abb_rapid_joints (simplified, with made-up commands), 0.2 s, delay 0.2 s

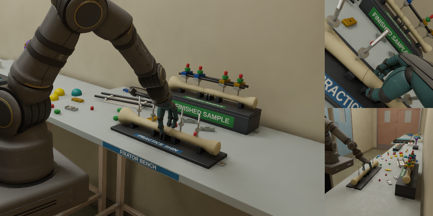R joints -115 -28 -117 121 -52 14 26, 498 -23 48, 0 0 -100, 99 15 0, 27, tips 13 19 104, 20 59 105, 6 58 105. Torso joints 528. Base. Camera -184 -685 423, 67 67 -31, 72 -69 7
MoveAbsJ [-114.9,-27.7,-117.4,121.1,-52.1,14.3,25.5], v10, fine, tool0;
g_MoveTo 27.4;
Set_thumb [12.9,18.7,104.4];
Set_index [19.8,59.0,105.2];
Set_middle [5.7,58.4,105.1];
Set_torso [528.1];
Set_base [0.0,0.0,0.0];

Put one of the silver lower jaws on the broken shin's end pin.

MoveAbsJ [-111.1,-26.2,-113.0,120.4,-44.3,16.6,18.6], v100, fine, tool0;
g_MoveTo 33.7;
Set_thumb [13.0,16.2,104.6];
Set_index [19.8,62.4,105.2];
Set_middle [5.7,62.9,105.2];
